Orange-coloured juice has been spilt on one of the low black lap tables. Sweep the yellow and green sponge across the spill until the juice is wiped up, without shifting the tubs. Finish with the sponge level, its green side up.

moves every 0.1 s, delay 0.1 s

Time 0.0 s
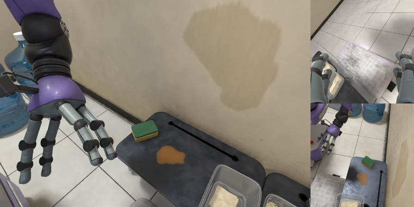C540 R464562284526561425409541502126t518426647i518574647m482574647r482426647e426443333

hold
R502500506499495501500t500506500i500494500m500494500r500506500
R505501514498488503500t500512500i500489500m500489500r500511500
R507502520497484504500t500511500i500489500m500489500r500511500
R507503521497483504500t500509499i500490499m500490499r500510499
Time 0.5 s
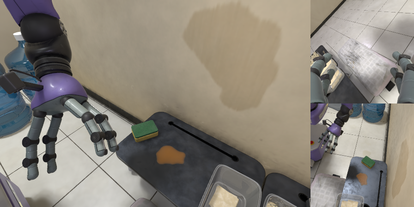C540 R466563289535560428408538487111t518437647i518564647m482564647r482436647e424444336

R507504521497483504500t500506500i500496500m500496500r500504500
R507505521497483504500t500505500i500496500m500496500r500504500
R507506521498482504500t500499501i500492501m500492501r500508501
R507506520498482504500t500511502i500473500m500473500r500527500
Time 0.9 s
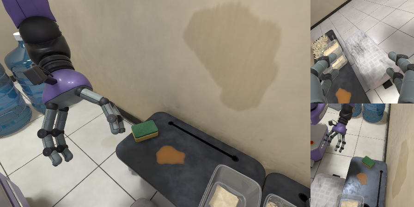C540 R470565300551560438414530458096t518442647i518554647m482554647r482446647e421446340

R506506520497483504500t500501500i500499500m500499500r500501500
R506507520497483504500t500510500i500490500m500490500r500510500
R507508521498483504500t500495498i500513499m500513499r500487499
R507509521498483503500t500496499i500509499m500509499r500491499
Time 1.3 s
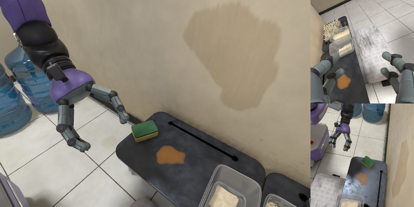C540 R473568308561561449425523438081t518449647i518546648m482546648r482454648e420448344

R506510520497483503500
R505510520497482504500
R506510521498482504500
R506512521498483504500
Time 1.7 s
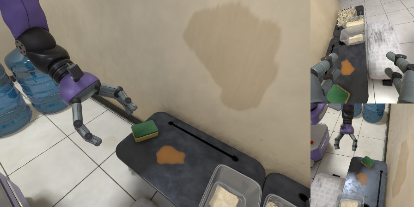C540 R476574319570563466446515417096t518444647i518556647m482556647r482444647e420452347

R505513521497483504500
R505513521497483504500
R505515521498483504500
R505516521498483504500
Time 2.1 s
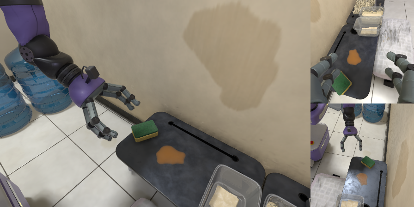C540 R478579328573566479465509407096t518444647i518556647m482556647r482444647e423456349

R504517522497483504500
R504518523497483504500
R504522523498483504500
R504524525498483504500
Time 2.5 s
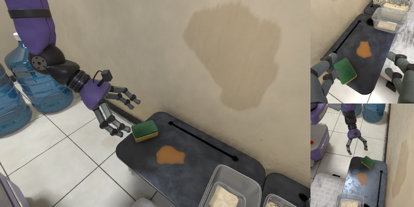C540 R480588338572570495490503401096t518444647i518556647m482556647r482444647e427462350

R503528527498483504500
R502533530498485504500
R500533527498490502500
R499529523499495501500
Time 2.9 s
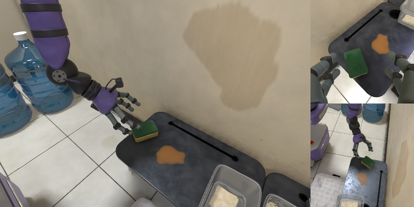C540 R481602351568573507511500401096t518444647i518556647m482556647r482444647e430474355

R499519514
R499507506
R500500501501500500500
hold
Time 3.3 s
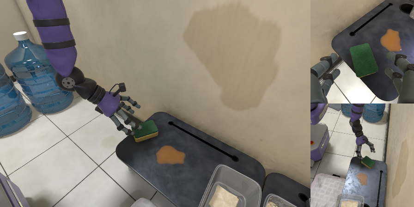C540 R480607355567573508513500401096t518444647i518556647m482556647r482444647e430479357

hold
R504508500
R510521501
R513527501500501500500
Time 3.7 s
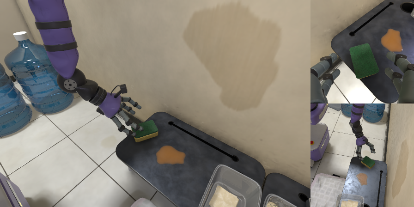C540 R483612355567574508512500401096t518444647i518556647m482556647r482444647e432483357

R513525501t500502500
R511520500t500509500i500494500m500494500r500506500
R507516500t500514500i500489500m500489500r500511500
R504510501t500511500i500488500m500488500r500512500
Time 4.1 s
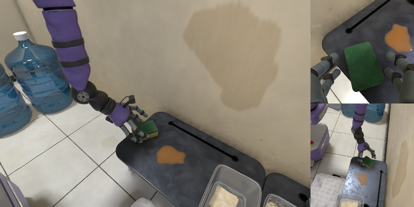C540 R487621355567573508512500401083t518452647i518551647m482551647r482449647e435493357

Ri500488500m500488500r500512500
Rt500502500i500488500m500488500r500512500
Rt500503500i500488500m500488500r500512500
Rt500505500i500488500m500488500r500512500
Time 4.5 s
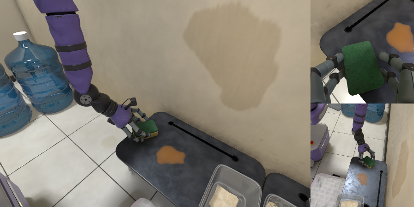C540 R488622356567573508512500401061t518458647i518535647m482538647r482463647e435494357

Rt500509500i500495500m500489500r500505500
Rt500512500i500495500m500495500r500506500
Rt500511500m500499500
Rt500506499m500500499r500506499
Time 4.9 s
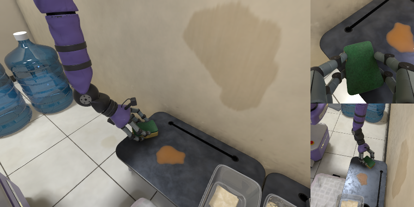C540 R488622356567573508512500401048t518467647i518531647m482536647r482465647e435494357

Rt500502499m500496499r500503499
Rt500502499i500496499m500493499r500504499
hold
R502500495500503500500
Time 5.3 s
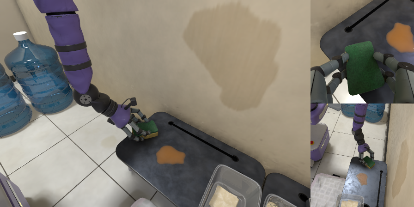C540 R488622356567573508512500401046t518467647i518529647m482536647r482466647e435494357

R507501487500508500500
R511501481500513500500
R512501479500516500500
R513500478500517500500
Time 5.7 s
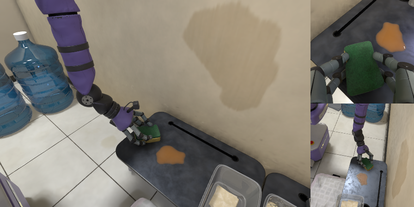C540 R492623348568573496494500400045t519467647i518529646m482535647r482466647e436495357

R514500476499516500500
R517500473499511500500
R519500471
R523500470
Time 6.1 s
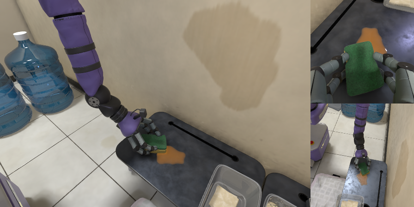C540 R499623336566573485478500403045t519467647i518528646m482535647r482466647e439496353

R525500472
R526500479500500499500
R525500488
R524500501
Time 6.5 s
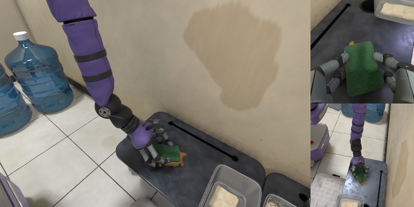C540 R510623327567573485478500403045t519467647i518528646m482535647r482466647e447497346

R524500513500500499500
R521500524
R516500531
R512500534e481515521
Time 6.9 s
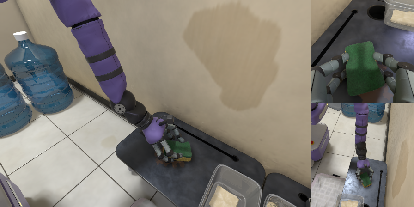C540 R519623336567572484478500403045t519467647i518529646m482535647r482466647e443501350

R510500535e477517523
R508500531
R506500526
R503500517e488513510
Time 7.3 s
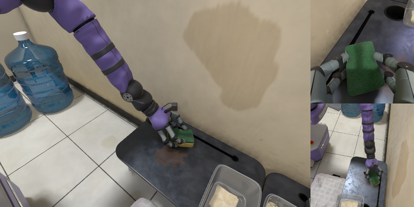C540 R523623349567572485478500403045t519467647i518529646m482535647r482467647e433509360

R501500508
hold
hold
Rt500502500i500499500m500496500
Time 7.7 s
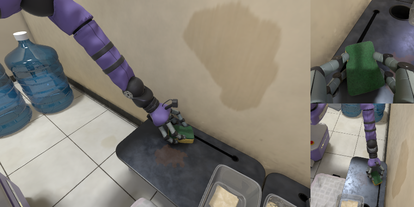C540 R523623352567572485478500403045t519467647i518528646m482535647r482467647e432510360

Rt500495501i500506501m500502500r500496500
Rt500484501i500519501m500514501r500485501
Rt500478500i500526500m500520500r500478500
Rt500481498i500522499m500519499r500481499
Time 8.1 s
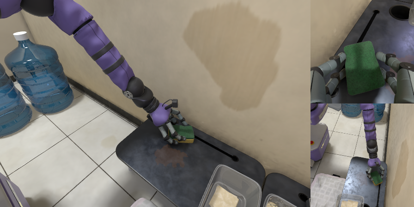C540 R523622352568572485478500403075t519453648i518544648m482545648r482454648e432510360

Rt500490499m500516498r500489499
Ri500505499m500511498
Rm500503499
Rm500498500
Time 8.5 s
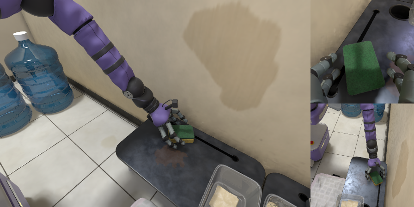C540 R523623351567572485478500403097t519443647i518556646m482560646r482444647e432510360

Rt500501500m500496501
hold
R500499500
Rm500499500
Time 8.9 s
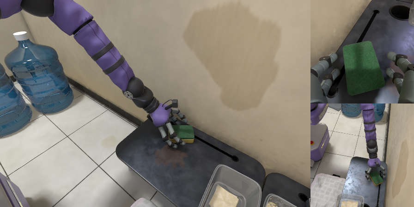C540 R523623351568572485478500403097t519444647i518556646m482557647r482444647e432510360

R500499500
R499496500
R496488501
R492480502
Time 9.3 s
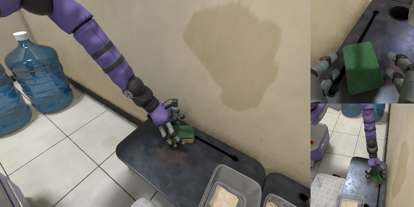C540 R523620352568572485478500403097t519444647i518556646m482557647r482444647e432508361

R486471504
R479466505500500501500
R475465505
R475468505500500501500
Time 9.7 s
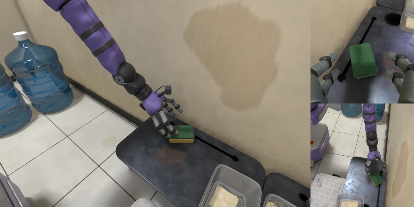C540 R514606354567573485478500402097t519444647i518556646m482557647r482444647e426491363

R477474505
R481481503500500501500
R490490501
R497497500
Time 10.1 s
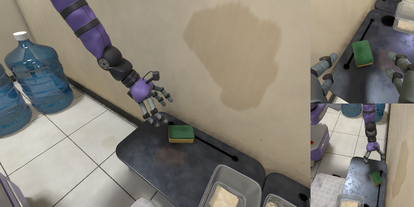C540 R506598355566573486478501402097t519444647i518556646m482557647r482444647e420481364

hold
hold
hold
hold
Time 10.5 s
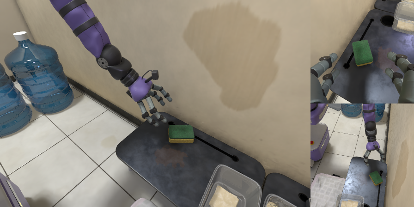C540 R506598355566573485478500402097t519444647i518556646m482557647r482444647e420481364

hold
hold
hold
hold
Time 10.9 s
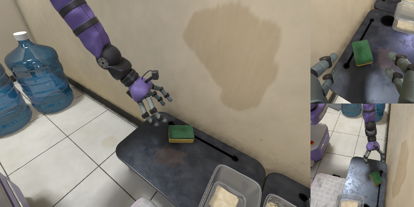C540 R506598355566573485478500402097t519444647i518556646m482557647r482444647e420481364

hold
hold
hold
hold
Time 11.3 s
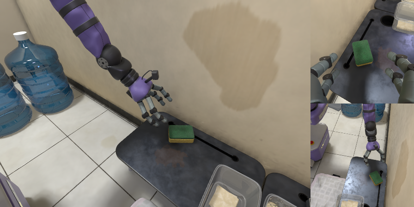C540 R506598355566573485478500402097t519444647i518556646m482557647r482444647e420481364

hold
hold
hold
hold
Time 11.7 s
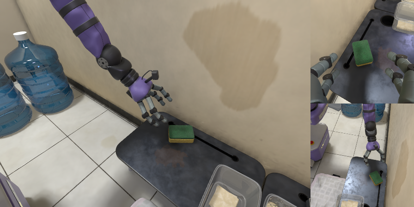C540 R506598355566573485478500402097t519444647i518556646m482557647r482444647e420481364

done
